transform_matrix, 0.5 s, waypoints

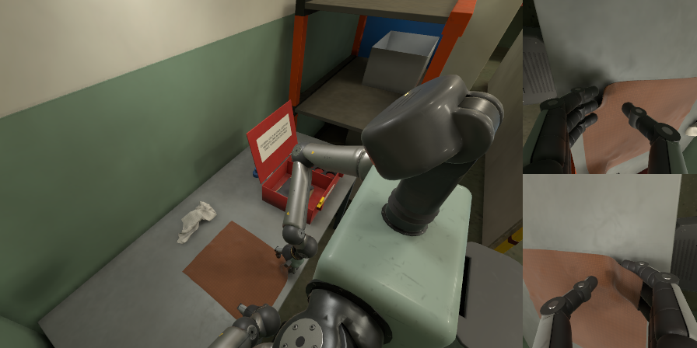R 321 -133 36, 37 -6 -93, -93 0 -37, 35, tips 0 -27 145, 23 25 147, 0 25 146, -23 25 147. L 306 127 37, 38 -10 -92, 93 0 38, 35, tips 0 27 144, 23 -25 146, 0 -25 146, -23 -25 146. Base. Camera 102 329 1016, 43 -59 -69, -82 -58 -1
right matrix: -0.019 -0.929 0.369 0.321 -0.998 -0.003 -0.061 -0.133 0.058 -0.370 -0.927 0.036; gripper: 0.035; thumb: 0.000 -0.027 0.145; index: 0.023 0.025 0.147; middle: 0.000 0.025 0.146; ring: -0.023 0.025 0.147
left matrix: 0.041 0.926 0.376 0.306 0.995 -0.004 -0.098 0.127 -0.089 0.378 -0.921 0.037; gripper: 0.035; thumb: 0.000 0.027 0.144; index: 0.023 -0.025 0.146; middle: 0.000 -0.025 0.146; ring: -0.023 -0.025 0.146
base: 0.000 0.000 0.000

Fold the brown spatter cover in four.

right matrix: 0.002 -0.986 0.169 0.281 -1.000 -0.002 -0.001 -0.138 0.001 -0.169 -0.986 0.033; gripper: 0.044; thumb: 0.000 -0.032 0.145; index: 0.023 0.030 0.147; middle: 0.000 0.030 0.147; ring: -0.023 0.030 0.147
left matrix: 0.010 0.986 0.167 0.271 0.999 -0.005 -0.032 0.129 -0.030 0.167 -0.985 0.032; gripper: 0.044; thumb: 0.000 0.031 0.144; index: 0.023 -0.031 0.146; middle: 0.000 -0.030 0.146; ring: -0.023 -0.030 0.146
